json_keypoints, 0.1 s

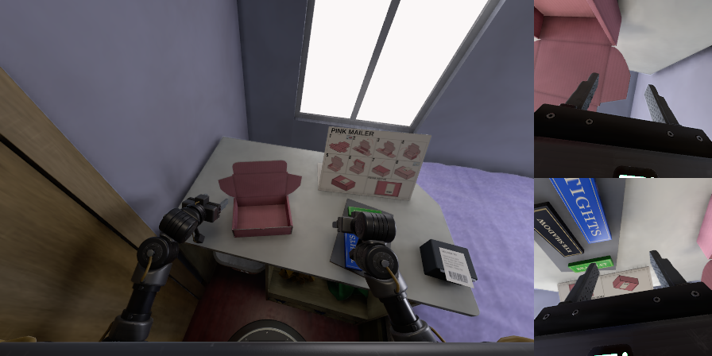R 469 -285 130, 47 -6 -88, 14 99 0, 80. L 556 190 170, 80 -22 -56, 27 96 0, 72. Base. Head 0 49. Camera 129 0 779, 66 0 -75, 0 -100 0
{"right": {"points": [413.1, -277.5, 236.0, 462.6, -334.5, 130.2, 476.4, -235.9, 130.4]}, "left": {"points": [460.5, 216.8, 237.5, 568.6, 234.5, 170.1, 543.8, 145.4, 170.4]}, "base": [0.0, 0.0, 0.000], "head": [0.000, 0.851]}

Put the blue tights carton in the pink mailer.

{"right": {"points": [384.2, -309.5, 260.5, 423.0, -368.6, 151.5, 443.6, -271.2, 151.5]}, "left": {"points": [460.0, 216.9, 237.3, 568.1, 234.6, 169.9, 543.2, 145.5, 170.2]}, "base": [0.1, 0.0, 0.000], "head": [0.003, 0.850]}
